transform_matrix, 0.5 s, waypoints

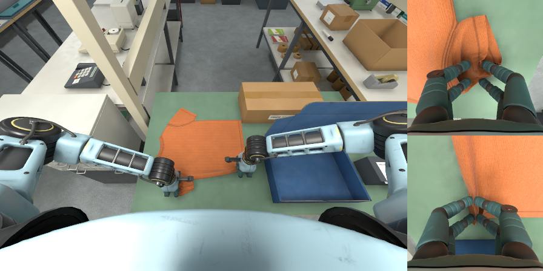R 324 -174 26, 0 0 -100, 100 -1 0, 0, tips 19 -10 129, 19 5 127, -19 8 129, -19 -8 128. L 254 128 15, 0 0 -100, -100 0 0, 18, tips 18 19 130, 19 -15 129, -19 -15 129, -19 15 129. Base. Head 0 60. Camera 119 -1 690, 50 0 -87, 0 -100 0
right matrix: 0.007 1.000 0.000 0.324 1.000 -0.007 0.000 -0.174 0.000 0.000 -1.000 0.026; gripper: 0.000; thumb: 0.019 -0.010 0.129; index: 0.019 0.005 0.127; middle: -0.019 0.008 0.129; ring: -0.019 -0.008 0.128
left matrix: -0.005 -1.000 0.001 0.254 -1.000 0.005 -0.004 0.128 0.004 -0.001 -1.000 0.015; gripper: 0.018; thumb: 0.018 0.019 0.130; index: 0.019 -0.015 0.129; middle: -0.019 -0.015 0.129; ring: -0.019 0.015 0.129
base: 0.000 0.000 0.000
head: 0.000 1.050

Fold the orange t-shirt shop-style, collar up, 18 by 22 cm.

right matrix: -0.002 1.000 0.002 0.325 1.000 0.002 0.001 -0.174 0.001 0.002 -1.000 0.026; thumb: 0.019 0.008 0.119; index: 0.019 -0.018 0.112; middle: -0.019 -0.019 0.111; ring: -0.019 0.018 0.112
left matrix: -0.004 -1.000 0.004 0.261 -1.000 0.004 0.000 0.128 0.000 -0.004 -1.000 0.012; gripper: 0.000; thumb: 0.018 -0.005 0.121; index: 0.019 0.015 0.113; middle: -0.019 0.015 0.113; ring: -0.019 -0.015 0.113
base: 0.001 0.000 0.000
head: -0.002 1.049
